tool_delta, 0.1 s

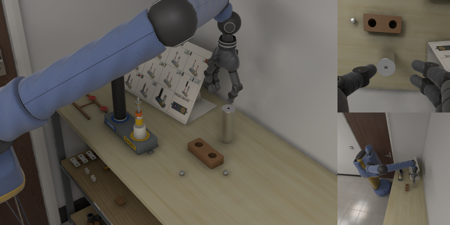R 188 901 1428, -2 100 0, -59 -1 81, 63, tips 0 -44 176, 15 42 178, -15 42 178. Base. Camera 1114, 0 57 82, 100 0 0

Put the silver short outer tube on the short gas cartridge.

R483481522501499500501t500500500i500500500m500500500 B500500500
